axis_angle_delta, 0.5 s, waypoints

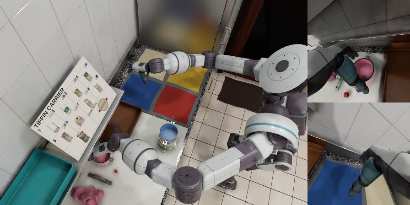R 901 -54 155, 13 -4 -99, 95 -29 13, 119, tips 21 -14 152, 30 130 154, 6 130 155. L 885 506 89, 10 -7 -99, -76 -65 -3, 119, tips 22 14 152, 30 -129 154, 5 -130 155. Base. Camera 411 849 1519, 19 -47 -86, -92 -38 0

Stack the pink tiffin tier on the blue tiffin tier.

right position: 0.0 0.0 0.2; rotation: 0.57 -0.80 0.21 0.1; thumb: 0.0 0.0 0.0; index: 0.0 0.0 0.0; middle: 0.0 0.0 0.0
left position: 1.4 -0.2 -0.1; rotation: 0.10 -0.98 0.14 0.5; thumb: 0.0 0.0 0.0; index: 0.0 -0.1 -0.1; middle: 0.0 0.0 0.0
base: 0.0 0.0 0.0
